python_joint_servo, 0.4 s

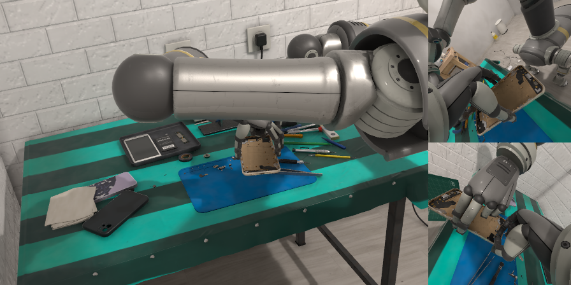R joints 110 1 -84 90 71 -59 21, 581 232 133, -14 3 -99, 35 94 -2, 0, tips 14 28 91, 15 46 92, 6 36 58, -9 34 52, -18 34 47. L joints -16 105 34 116 131 -63 -87, 520 277 129, -1 -1 -100, 28 96 -1, 72, tips 13 4 104, 20 -81 105, 5 -82 105, -8 -36 47, -18 -35 42. Torso joints 115. Camera -275 594 636, 84 -24 -48, -32 -94 -10
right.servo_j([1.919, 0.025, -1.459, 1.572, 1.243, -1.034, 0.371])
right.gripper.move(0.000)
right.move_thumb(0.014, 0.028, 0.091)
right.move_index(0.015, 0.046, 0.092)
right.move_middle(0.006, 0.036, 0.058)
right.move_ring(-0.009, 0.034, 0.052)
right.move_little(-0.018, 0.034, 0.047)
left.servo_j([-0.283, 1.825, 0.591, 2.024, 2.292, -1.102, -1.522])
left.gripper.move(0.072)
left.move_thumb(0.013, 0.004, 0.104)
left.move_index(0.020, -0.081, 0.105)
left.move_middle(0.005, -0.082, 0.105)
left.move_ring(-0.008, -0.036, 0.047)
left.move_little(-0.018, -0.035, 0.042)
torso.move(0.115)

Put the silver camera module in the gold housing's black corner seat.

right.servo_j([1.901, 0.023, -1.467, 1.563, 1.234, -1.022, 0.365])
right.move_thumb(0.015, 0.031, 0.090)
right.move_index(0.015, 0.044, 0.091)
right.move_middle(0.006, 0.036, 0.059)
right.move_little(-0.018, 0.033, 0.047)
left.gripper.move(0.058)
left.move_thumb(0.014, -0.026, 0.104)
left.move_index(0.019, -0.062, 0.106)
left.move_middle(0.005, -0.072, 0.105)
left.move_ring(-0.008, -0.035, 0.047)
